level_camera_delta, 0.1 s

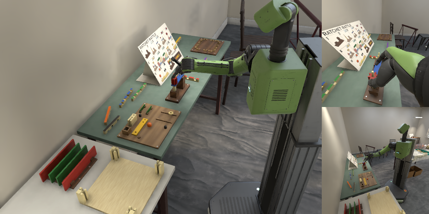R 44 962 1572, -50 82 29, 46 -3 89, 35, tips 15 12 124, 15 82 125, 7 43 74, -10 40 66. Base. Camera 1131, -3 61 79, 100 5 0

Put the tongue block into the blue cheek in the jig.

R497473504503503507517t500489500i500511500m500500500r500500499
